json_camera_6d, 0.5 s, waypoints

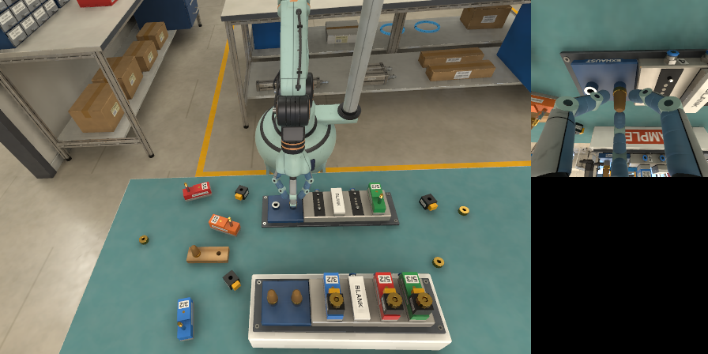R 77 56 857, 5 85 53, 83 26 -50, 32, tips 0 -24 146, 21 12 146, -21 12 146. Base. Camera 758, -8 -65 -76
{"arm": {"position": [0.077, 0.056, 0.857], "rotation": [0.561, -0.458, 0.690, 0.826, 0.263, -0.498], "gripper": 0.032, "thumb": [0.000, -0.024, 0.146], "index": [0.021, 0.012, 0.146], "middle": [-0.021, 0.012, 0.146]}, "base": [0.000, 0.000, 0.000]}

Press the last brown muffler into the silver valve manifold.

{"arm": {"position": [0.027, 0.034, 0.797], "rotation": [0.620, -0.383, 0.685, 0.785, 0.286, -0.550], "gripper": 0.034, "thumb": [0.000, -0.025, 0.147], "index": [0.022, 0.012, 0.146], "middle": [-0.022, 0.012, 0.147]}, "base": [0.000, 0.000, 0.000]}
